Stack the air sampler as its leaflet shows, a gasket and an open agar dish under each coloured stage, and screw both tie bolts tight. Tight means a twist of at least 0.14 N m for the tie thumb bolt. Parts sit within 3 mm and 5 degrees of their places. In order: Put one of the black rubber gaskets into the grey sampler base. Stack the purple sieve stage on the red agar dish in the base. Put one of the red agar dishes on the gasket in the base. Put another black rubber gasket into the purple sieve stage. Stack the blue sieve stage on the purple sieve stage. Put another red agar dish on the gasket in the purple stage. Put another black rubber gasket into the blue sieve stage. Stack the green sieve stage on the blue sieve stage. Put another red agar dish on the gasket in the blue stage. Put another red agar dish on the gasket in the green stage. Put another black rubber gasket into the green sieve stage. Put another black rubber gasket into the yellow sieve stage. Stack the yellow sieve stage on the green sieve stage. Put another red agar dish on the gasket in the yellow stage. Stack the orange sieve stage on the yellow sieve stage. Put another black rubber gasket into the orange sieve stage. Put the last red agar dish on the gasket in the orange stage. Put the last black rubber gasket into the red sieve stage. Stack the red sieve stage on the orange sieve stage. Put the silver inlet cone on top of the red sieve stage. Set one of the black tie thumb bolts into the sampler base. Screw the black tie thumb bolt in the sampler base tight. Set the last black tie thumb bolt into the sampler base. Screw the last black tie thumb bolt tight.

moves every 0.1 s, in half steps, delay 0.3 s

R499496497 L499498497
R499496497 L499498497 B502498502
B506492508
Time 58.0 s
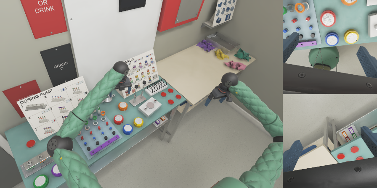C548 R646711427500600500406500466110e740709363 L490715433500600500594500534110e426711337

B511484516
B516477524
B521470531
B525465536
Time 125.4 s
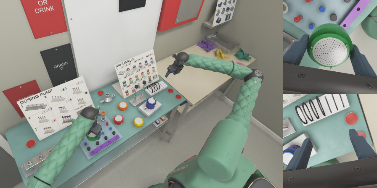C548 R586728507487597521586500551070e716679464 L458747377500600500589500455075e417707259

R526578523492468489500 L573494563
R519588512492468489500 L575494564502502501500
R511594506494468490500 L573496563
R506590501496470491500 L568494560e519500598
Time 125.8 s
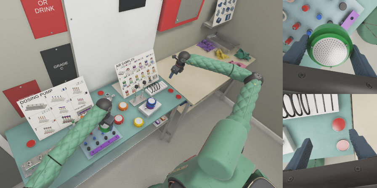C548 R596741518490599510570500571070e718684463 L474746392500600499589500454075e416707281

R505584496496474491500 L563494556501502498500e521498590
R503564495497480494500 L550492542
R500542496498488495500e476516517 L534494527
R500516496499494497500 L515496510
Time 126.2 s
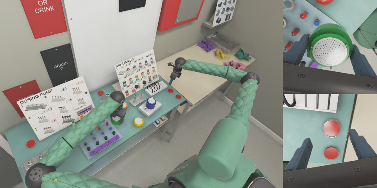C548 R599762521496600502551500586070e715687466 L490746407500600500588500453075e420707304

R500502496
hold
hold
hold
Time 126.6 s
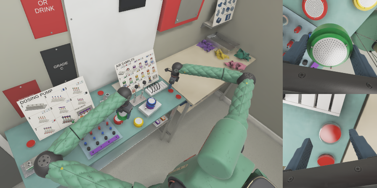C548 R599773520500600500541500591070e712690468 L498746415500600500588500452075e423706314

hold
R497496496
L498498495
R498494495 L497498494
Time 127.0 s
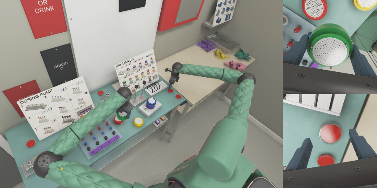C548 R599773520500600500541500591070e712690468 L498746414500600500588500452075e423706314

hold
hold
hold
R507514495
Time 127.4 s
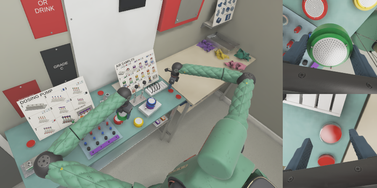C548 R599773520500600500541500591070e712690468 L498746414500600500588500452075e422706314

R516532490e498520504
R517542489e501528503
R514544491e492524507
R507532495
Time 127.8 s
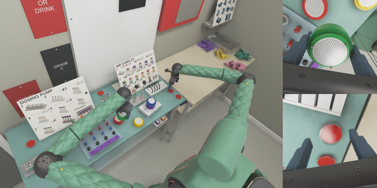C548 R599774520500600500541500591070e712690468 L498746414500600500588500452075e422706314

R502518496
R500506496
hold
R502496496500500500478
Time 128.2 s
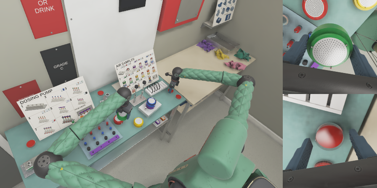C548 R602784519500600500541500591070e714695467 L498746414500600500588500452075e422706314

hold
R499498497
hold
hold
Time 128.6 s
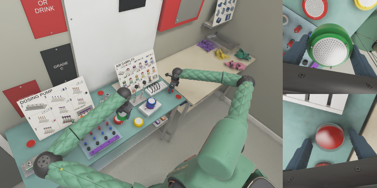C548 R602785518500600500541500591070e714696467 L498746414500600500588500452075e422706314

hold
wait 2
R499482497 L511496506
R497466494 L523498517
R484452478 L534500529
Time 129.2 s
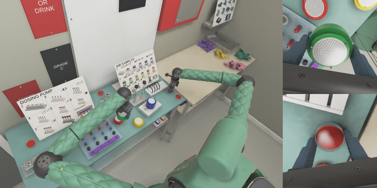C548 R602785518500600500541500591053e714696467 L498746414500600500588500452075e422706314

R469442464 L544500537
R453434451 L546500537502502501500
R444432439e463472519 L542500536
R440436433e458468521 L532498526
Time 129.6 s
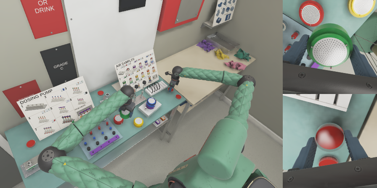C548 R600778516500600500541500591053e714695467 L503746420500600500588500452075e425707320

R438436429e455470522 L522496518
R437442426500500500500e449474523 L510496507
R434446427e442468524 L504496500
R434454427
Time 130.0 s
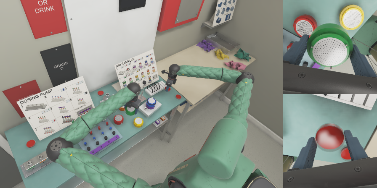C548 R589766505500600500541500591053e709690469 L511747426500600500587500452075e429707331

R432458426
R430468423
R430478423e422468525
R432486424
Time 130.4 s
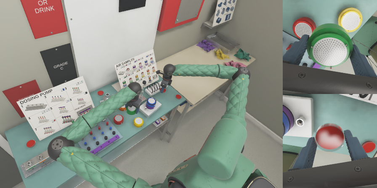C548 R573753487500600500542500591053e700683473 L513747428500600500587500452075e430707333

R437494431
R453502444
R468504461
R485502481
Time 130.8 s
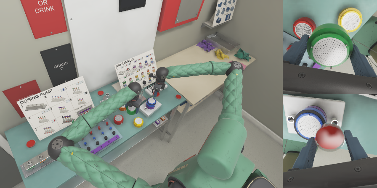C548 R558750471500600500542500591053e685676478 L513747428500600500587500452075e430707333

R497498494
hold
hold
hold
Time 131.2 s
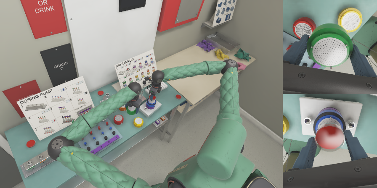C548 R552751464500600500541500591053e676675480 L513747428500600500587500452075e431707334

hold
R500512496e487502504
R500528496
R500530496
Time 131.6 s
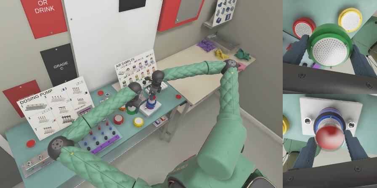C548 R552751464500600500541500591053e676675480 L513747428500600500587500452075e430707333

R502524496
R500518496
R499512497
R499506497
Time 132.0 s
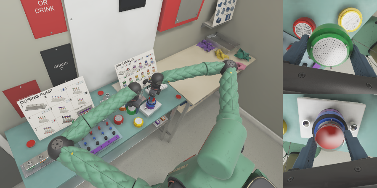C548 R552756464500600500541500591053e675676481 L513747428500600500588500452075e430707333

R499500497500500500514
R500498496500500500513
hold
hold
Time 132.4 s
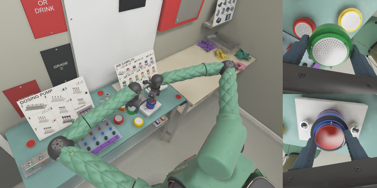C548 R552760464500600500541500591053e674678481 L513747428500600500587500452075e430707333

hold
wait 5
R499482497500502500500
R501466498500504500500
R504446505501514498500e497480496
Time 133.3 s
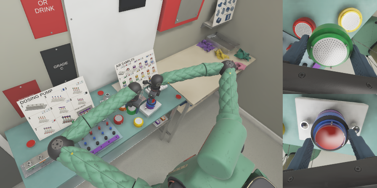C548 R552760464500600500541500591066e674678481 L513747428500600500587500452075e430707333

R506434510499524497528e501474494
R509424518499530497500e504476493
R512420524497534496500e508478493
R514422530497536496500e508478493
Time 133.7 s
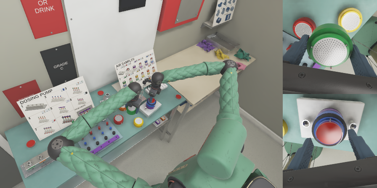C548 R552753465500600500546500589066e676675480 L513747428500600500587500452075e430707333

R517430536497536496500e508482493 L503496499
R519436541497538496500 L515488510
R519444546497536496500 L530482525
R521452551496536498500e494498499 L549484544e538490565
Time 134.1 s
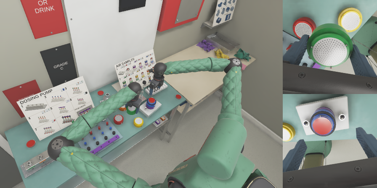C548 R554739469502600498564500577094e680669478 L513747428500600500588500452075e430707333

R523458555496536498500e506496497 L568488560500502500500e551490583
R525466556498536499500e504496497 L578492568e561496591
R523472555498536499500e500500500 L579494568e565502588
R523476555497536496500e499502502 L579496568e570504586
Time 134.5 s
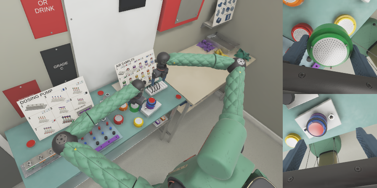C548 R559725481503600494585500553094e684667476 L519745434500600500588500452075e435705342

R523480555496536498500e497502501 L578500568502502501500e572504583
R521486554498534499500 L573508563e571508575
R521492551498532499500 L567514558501502498500e569512567
R515494540498524499500 L547520540
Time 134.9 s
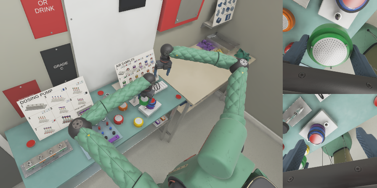C548 R565719495502600491596500527094e688666474 L537744450500600500587500451075e449703361

R511498526500516500500 L526524520
R504496509500508500500 L509514505
L501502498502500501500
hold
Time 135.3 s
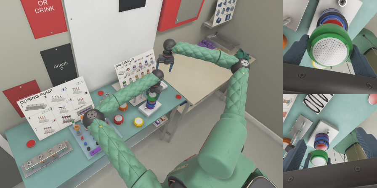C548 R569718506500599488600500505094e689667474 L550747462500600499586500450075e462704374

R499498497
hold
L499496497
hold
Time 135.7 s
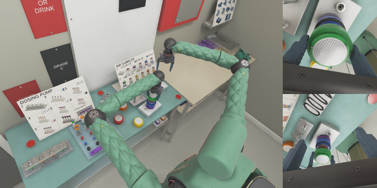C548 R570718508500599488600500500094e690667474 L552751464500600500586500450075e463705375

L498494495
hold
hold
hold
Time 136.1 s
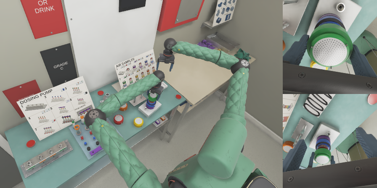C548 R570718508500599488600500500094e690667474 L552751464500600500586500450075e463705375

L501514498
L499534497
L499536497
L499528497
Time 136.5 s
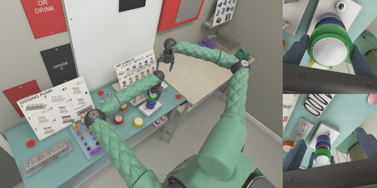C548 R570718508500599488600500500094e690667474 L552750464500600500586500450075e463705375

L499520497
L499514497
L500508496
L502502496500498500514
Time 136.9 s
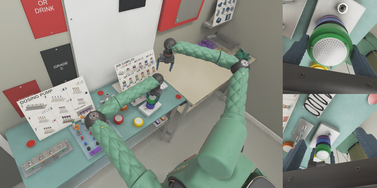C548 R570718508500599488600500500094e690667474 L552758464500600500586500450075e463710375

L499500497500498500512
hold
hold
hold
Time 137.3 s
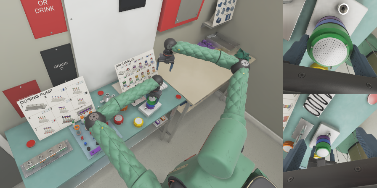C548 R570718508500599488600500500094e690667474 L552761464500600500587500450075e463712375

hold
hold
hold
L502496496
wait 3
R503506504500504500500 L499484497
R504516509498508499500 L499466497
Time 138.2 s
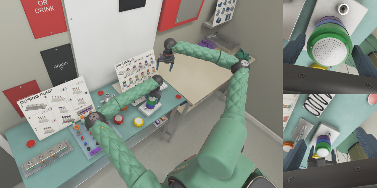C548 R570718508500599488600500500094e690667474 L552761464500600500587500450087e463712375

R507522513493512501500 L501444498500496500500e509476509
R506528514490516502500 L499426497500490500482e509460509
R508532515490520502500 L492408498500486500500
R508532515490522502500 L484400501500482500500
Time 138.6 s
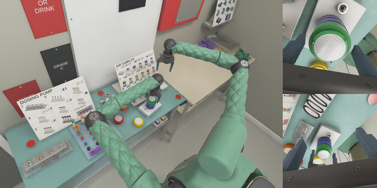C548 R570721510500599486600500496094e690668474 L552757464500600500587500451087e463710375

R506532514487522502500 L466400505500478500500
R504530513487522502500 L450412510500478500500
R504532513487524502500 L429426515500478500500
R505530512488524505500 L416448519500476500500e484476483
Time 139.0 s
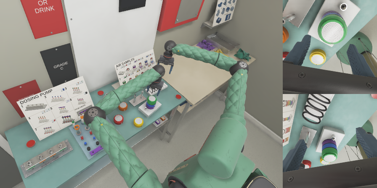C548 R572729514496598478598500480094e691672475 L549737465500600500592500461069e462699375

R505528512490524506500 L406472521500476500500e482486482
R504530509488522505500 L401490521502476501500
R502530510488522505500 L401502521502476501500
R502530510490524506500 L400510522500474500500
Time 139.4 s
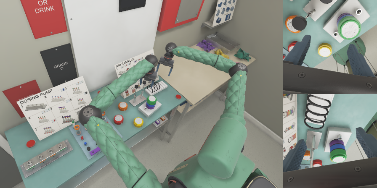C548 R573736518488595470593500463094e692677475 L533723469500600500598500479069e458691370

R503532508490524506500e495518506 L403516522500474500500
R503532508489524508500e495520506 L399518521502474501500
R501532507491522509500e497524505 L404520520502476501500
R503536508491522509500e497526505 L404526520500474500500
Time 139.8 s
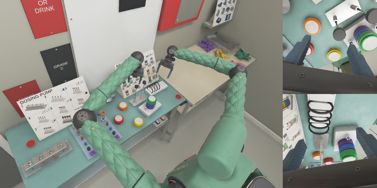C548 R573744521478591465585500447094e695681475 L511725475500600500600500498069e453692365

R501536507491524509500e497526505 L406534521500474500500
R499536506491522509500e498524504 L413542520501476503500
R498534504494520508500e495520504 L414548518501476503500
R499534502495518506500 L417556517500474500500
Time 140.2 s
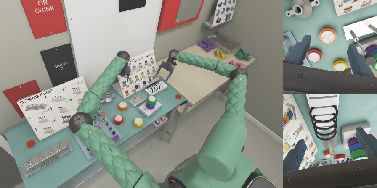C548 R574752523466587463574500433094e698686474 L489731480501600500598499518069e449695361

R498524499497512505500 L422562516500476500500
R501518498498506504500 L429570515502478501500e514536516
L434576513502478501500e517536520
R500500496e481506510 L440580511502478501500e519544524
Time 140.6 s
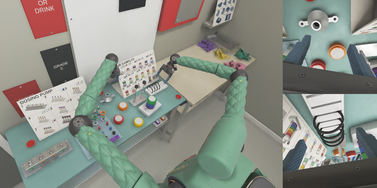C548 R573760525457583464564500423094e701690474 L472741484500600499594500534069e448700360

Re479496509 L450576510502480501500e524546524
L457570509502484501500
L469558504502490501500
L480538503502494501500
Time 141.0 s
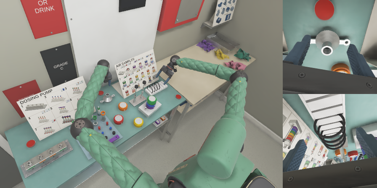C548 R573763525455582464562500422094e702692473 L457759488500600499587500550069e448708360

L491516500
L499502497500498500500
hold
hold
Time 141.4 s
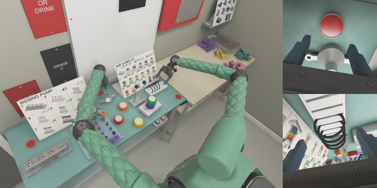C548 R573763525455582464562500422094e702691473 L449772490500600500582500558069e450714362

R494516495 L493514505
R488538489 L489532512
R483554485 L491546513
R482554482 L492544511
